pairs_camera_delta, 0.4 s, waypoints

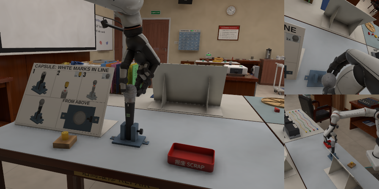R -41 -20 769, -24 97 -4, 62 19 76, 44, tips 22 31 176, 34 97 178, 9 97 178, -14 61 79, -31 60 72. Camera 364, 3 -97 -23

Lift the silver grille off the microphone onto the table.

position x=-3 y=+1 z=-1 rotation rx=+1.0 ry=-38.4 rz=-8.3 grip=-15 thumb thumb_x=+0 thumb_y=+16 thumb_z=-4 index index_x=-2 index_y=-13 index_z=-3 middle middle_x=-1 middle_y=-9 middle_z=-3 ring ring_x=+0 ring_y=+0 ring_z=+0 little little_x=+1 little_y=+0 little_z=+0
